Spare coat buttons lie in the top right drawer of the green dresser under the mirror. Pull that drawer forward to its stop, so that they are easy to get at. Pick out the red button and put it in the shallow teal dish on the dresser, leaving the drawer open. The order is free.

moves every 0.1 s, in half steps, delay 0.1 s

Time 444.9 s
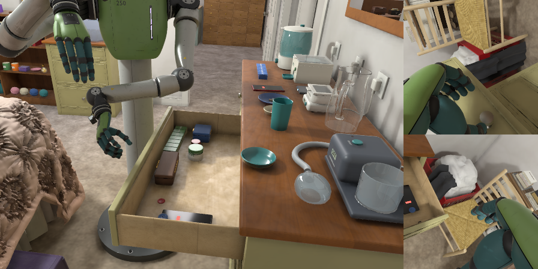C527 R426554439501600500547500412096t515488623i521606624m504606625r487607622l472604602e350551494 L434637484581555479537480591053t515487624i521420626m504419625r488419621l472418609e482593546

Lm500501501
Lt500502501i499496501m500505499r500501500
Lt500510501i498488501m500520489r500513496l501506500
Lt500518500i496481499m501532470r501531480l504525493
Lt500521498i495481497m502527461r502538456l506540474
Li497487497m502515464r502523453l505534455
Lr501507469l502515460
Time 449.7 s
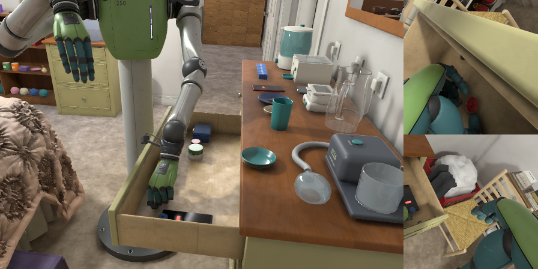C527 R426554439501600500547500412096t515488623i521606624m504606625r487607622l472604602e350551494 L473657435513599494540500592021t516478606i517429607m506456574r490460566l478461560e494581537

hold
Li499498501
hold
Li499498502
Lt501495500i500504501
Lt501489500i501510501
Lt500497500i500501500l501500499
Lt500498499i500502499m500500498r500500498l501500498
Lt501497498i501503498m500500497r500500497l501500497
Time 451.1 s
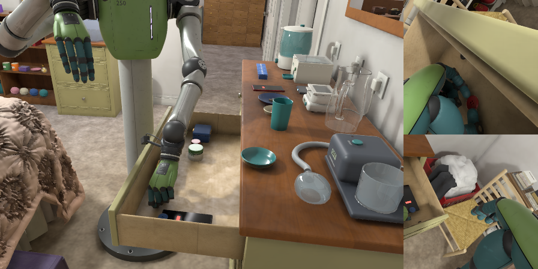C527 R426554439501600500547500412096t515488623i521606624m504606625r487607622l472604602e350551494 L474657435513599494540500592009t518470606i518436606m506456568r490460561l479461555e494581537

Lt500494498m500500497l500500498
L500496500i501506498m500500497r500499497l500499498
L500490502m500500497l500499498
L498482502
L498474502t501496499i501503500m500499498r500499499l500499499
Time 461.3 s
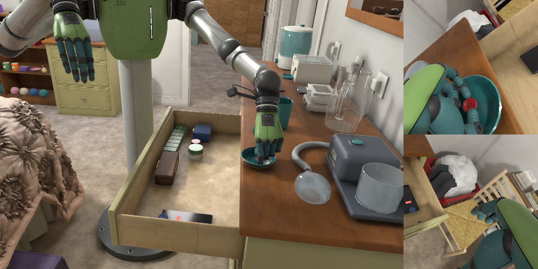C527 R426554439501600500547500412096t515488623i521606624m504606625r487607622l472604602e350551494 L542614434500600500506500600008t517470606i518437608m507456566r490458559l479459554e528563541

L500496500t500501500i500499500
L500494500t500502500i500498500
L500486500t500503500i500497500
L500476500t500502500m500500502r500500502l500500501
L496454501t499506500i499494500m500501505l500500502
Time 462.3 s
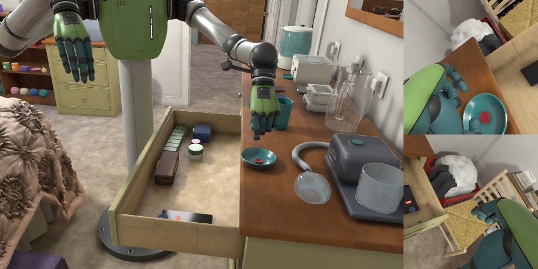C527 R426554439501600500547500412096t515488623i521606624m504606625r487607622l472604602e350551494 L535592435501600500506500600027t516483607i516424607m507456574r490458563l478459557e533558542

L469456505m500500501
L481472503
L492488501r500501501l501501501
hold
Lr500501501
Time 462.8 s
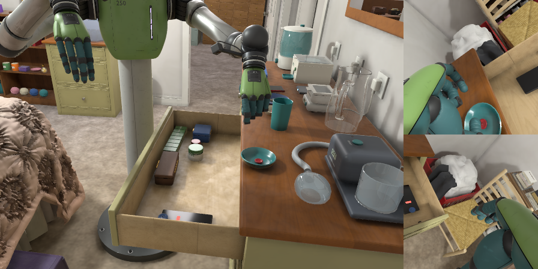C527 R426554439501600500547500412096t515488623i521606624m504606625r487607622l472604602e350551494 L530585436500600500506500600028t516483607i516424607m506456574r490459565l478460559e534557542

L500500500r500501501l500501501
hold
hold
hold
hold
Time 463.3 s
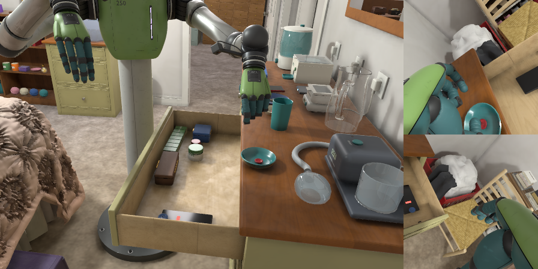C527 R426554439501600500547500412096t515488623i521606624m504606625r487607622l472604602e350551494 L530585436500600500506500600028t516483607i516424607m506456574r490460566l478461560e534557542

hold
hold
hold
hold
hold
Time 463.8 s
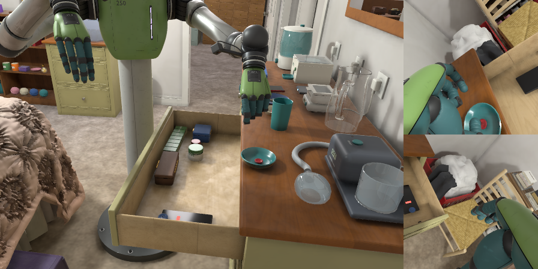C527 R426554439501600500547500412096t515488623i521606624m504606625r487607622l472604602e350551494 L530585436500600500506500600028t516483607i516424607m506456574r490460566l478461560e534557542

done
